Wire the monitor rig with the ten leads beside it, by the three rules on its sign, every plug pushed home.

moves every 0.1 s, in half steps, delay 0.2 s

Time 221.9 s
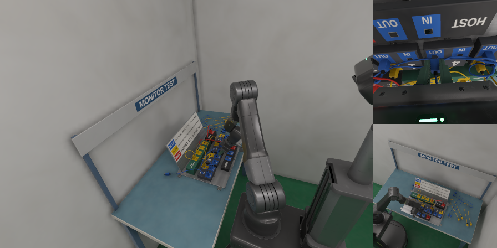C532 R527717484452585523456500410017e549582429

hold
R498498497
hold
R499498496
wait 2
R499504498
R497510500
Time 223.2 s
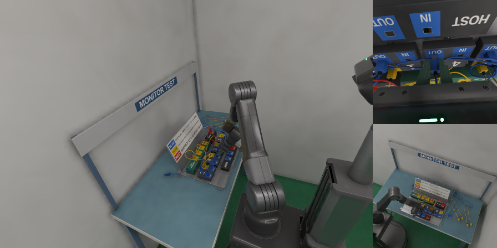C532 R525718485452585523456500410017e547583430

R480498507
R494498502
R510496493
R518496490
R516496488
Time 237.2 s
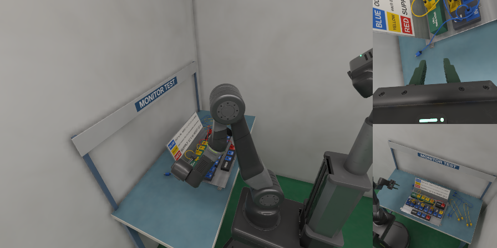C532 R469686422491577563574548453035e520564373

R502500499500498500500 B505439499
B505444500
B504453500
B503464500
R499498496 B502478499
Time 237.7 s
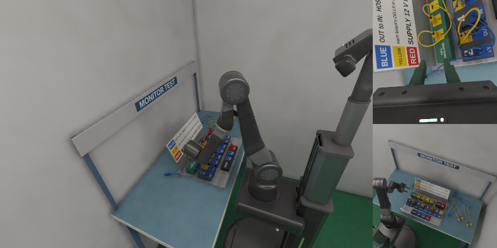C532 R481686452491577563574547453035e532564402

B501491500
hold
hold
hold
hold
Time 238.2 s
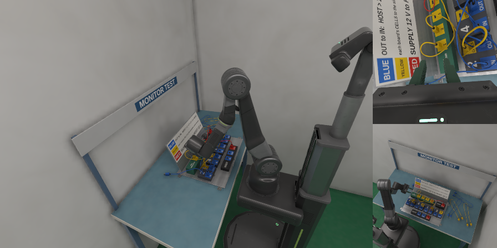C532 R484686459491577563574548453035e536564412

hold
hold
R500500500500500500513
R487502499503494498500
R469506498508486497500
R437516491515474494500
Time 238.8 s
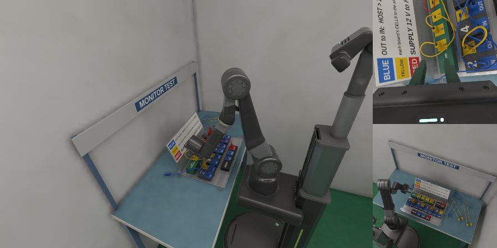C532 R484686459491577563574548453035e536564412

R408524484523462491500
R389534478526454489500
R384542472525450490500
R387548465525448490500
R389552461524448493500
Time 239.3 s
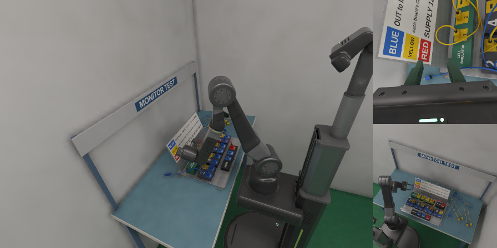C532 R468690457480569570585547477048e520571412

R391556457523448494500
R394556450523448494500
R396552444524446495500
R403544443524446495500
R435532467526446491500
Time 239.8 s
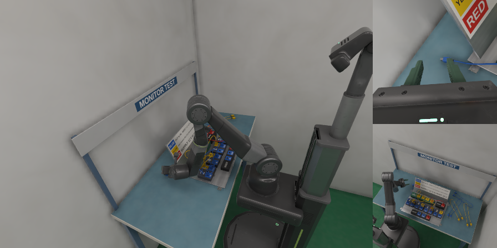C532 R438704447453556568588539528048e497589412

R477520499530450486500
R530510542527462483500
R570506571522476479500
R578514579518486480500
R564528570513494484500
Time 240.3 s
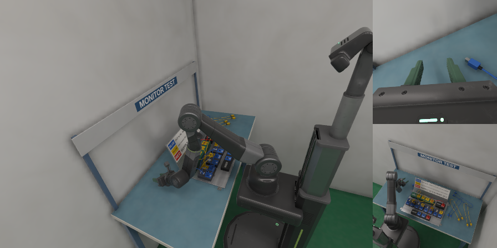C532 R424714441429547553566516574048e489599421

R535534549507498490500
R510528527
R499518513
R499510506500500500500
hold
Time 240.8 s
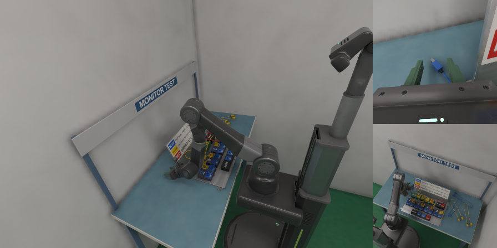C532 R436720457432550553561500579048e491601436

hold
hold
hold
hold
R502498499
hold
hold
hold
R502498499500500500493
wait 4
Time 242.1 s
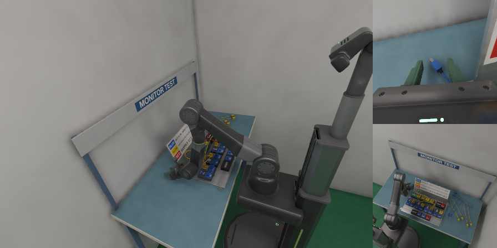C532 R436722457432550553561500579048e491602437

hold
R500502503
R495512506
R493522510500498500500
R491532511500496500500
R493530510500496500500
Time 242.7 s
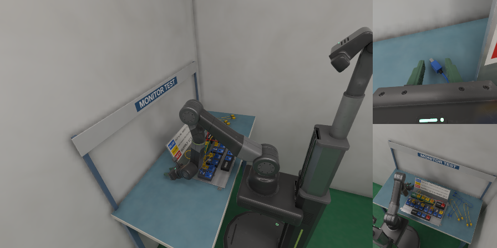C532 R436722458432550553561500579041e490604438

R496522505
R498510501
hold
hold
R503498500500500500460
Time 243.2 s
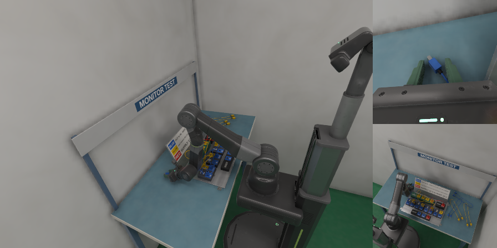C532 R433729460431550551559500580041e487610441

hold
hold
hold
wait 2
R502500499
hold
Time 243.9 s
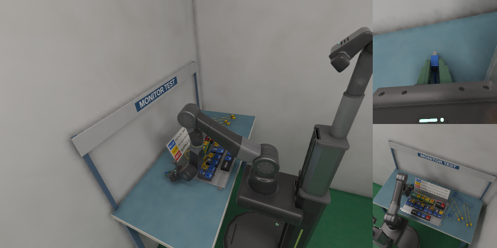C532 R433730460431550552560500580015e487610441

hold
R502478499
R500452497
R499416496
R498390494
R494374487498500501500
R487376482496502501500
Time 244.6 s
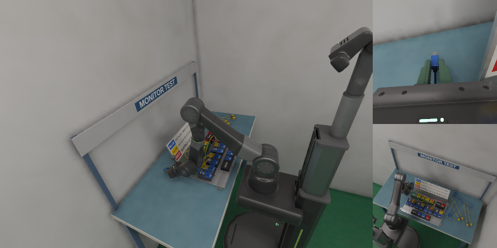C532 R433720459431550551559500580015e492601439

R482394471486508498500
R479416463479514495500
R480448458477518495500
R484478457474518494500
R490498458472520495500
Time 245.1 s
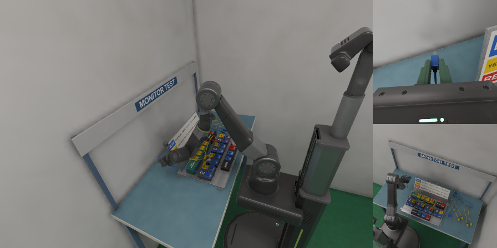C532 R429691454434556550564506577015e512578426

R494508457472520495500
R503514459471520494500
R511518460470520492500
R519514464469520495500
R527512469469522495500
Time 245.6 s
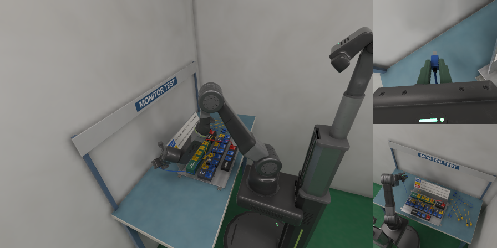C532 R427691441447573543578521559015e513576414

R535512473471522494500
R541510476470520492500
R549508480468520493500
R557506484468522493500
R568504489467524492500
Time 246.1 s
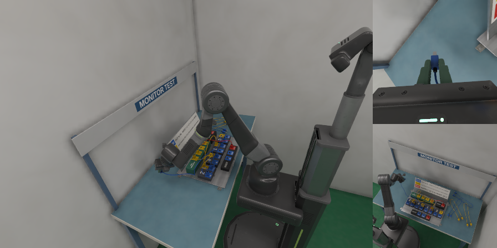C532 R434695433458586529588530537015e515574408

R577502494466524490500
R588502504464524491500
R599502511464524491500
R611498522463524492500
R620498530464524491500
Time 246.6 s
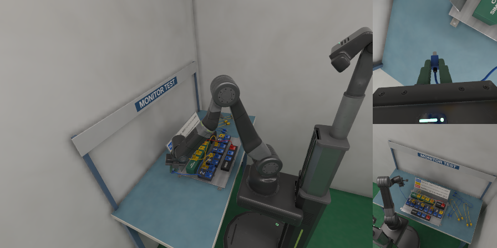C532 R454696432469595509595531508015e525568409

R624496540467522492500
R623498545467520492500
R622498551470520492500
R619498553473520492500
R618500556474518491500
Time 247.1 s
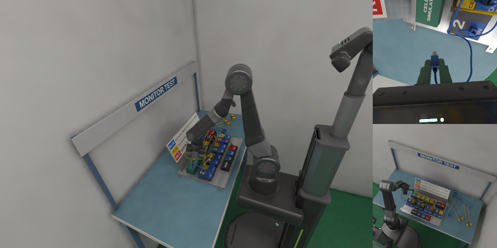C532 R481695440474596487596524483015e541562419

R616500560474516491500
R616502563475516493500
R615504566477516492500
R613510567480514492500
R610516569481512494500
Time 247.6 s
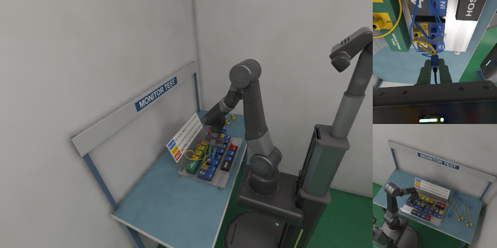C532 R514695456474591466592512461015e551562431

R601530573
R589546574495502496500
R557564560
R528574539
R508564519
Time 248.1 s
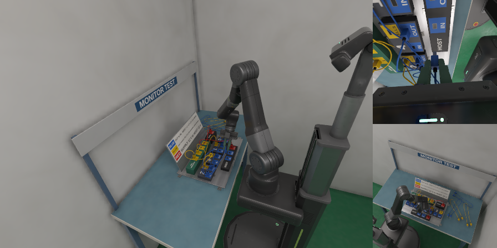C532 R537701473474587458589505454015e556568453

R502542506
R500522500
R502510499
R502504499
hold
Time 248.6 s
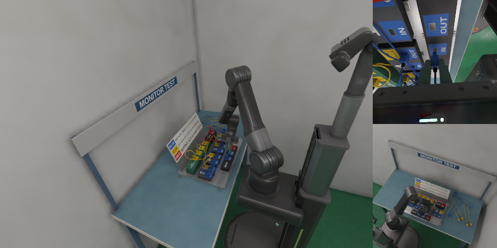C532 R540715479475587458589504454015e553577468

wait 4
R499500496
hold
R499498496
hold
hold
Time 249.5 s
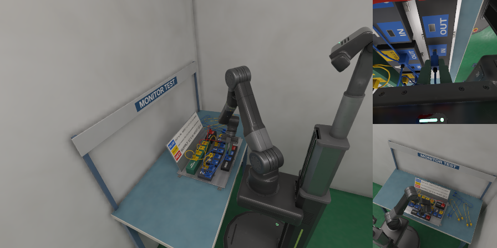C532 R540716479475587458589504454015e552578469

R500502497
R498506497
R498508497
R500510497
R502512499
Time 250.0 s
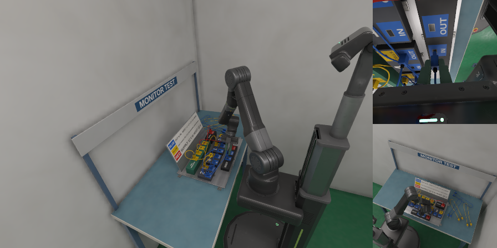C532 R540716479475587458589504454015e552578469

R500514497
hold
R498506497
hold
hold
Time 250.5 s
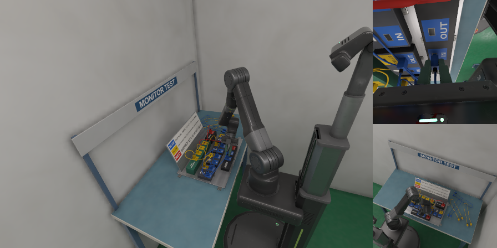C532 R540719479475587458589503454015e551580471

R498510497
R498518497
R498522497
R498524497
hold
hold
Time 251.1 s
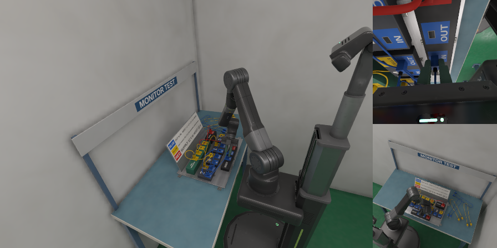C532 R540720479475587457589503454015e551581473

hold
R498514497
R498508497
R498504497
R498500497504500499517
hold
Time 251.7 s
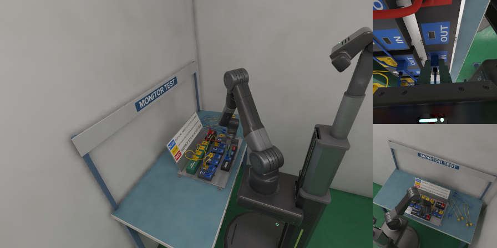C532 R541720479474586457589503454015e551581473

hold
hold
R500498497
hold
hold
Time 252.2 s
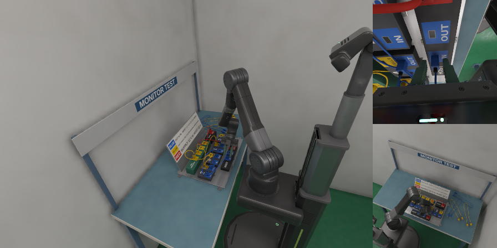C532 R540720479475587458589504455032e551581473

hold
R501492502500500500503
R506478505502502499500
R512452514504504492500
R517430517508508487500
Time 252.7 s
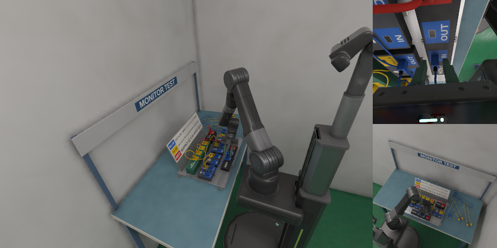C532 R541719479475587458589504454032e551580472

R517420517514516475500
R516422513518522467500
R510426507522524465500
R506430505522524465500
R502428503519524464500
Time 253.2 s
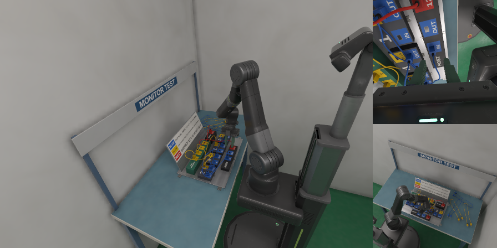C532 R544702484486594469583494445035e556568453

R498424501519524464500
R490414500521526463500
R483404497519526464500
R473398497518522470500
R467402494514516475500
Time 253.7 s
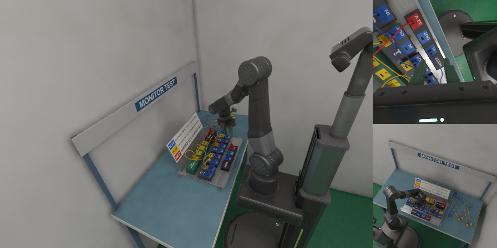C532 R544679485516598489562481424035e560560430

R468420493507510485500
R475444496
R483468497
R489484498
R496494498
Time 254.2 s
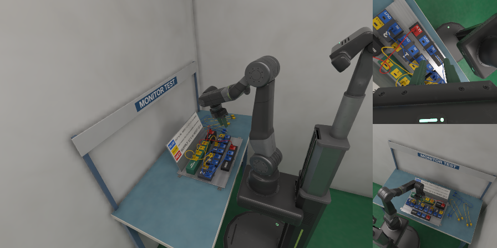C532 R537659484530595496551480416035e563558419

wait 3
R500500500
hold
R500500500
hold
hold
B500499500
B500493500
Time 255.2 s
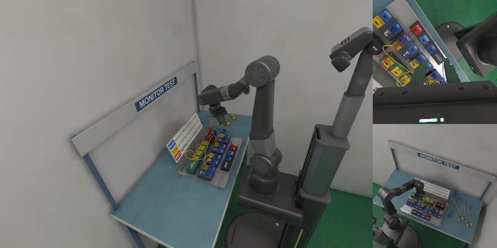C532 R536657484530595495551480416035e563558419

B500485500
B500477500
B500469500
B500462500
B500455500
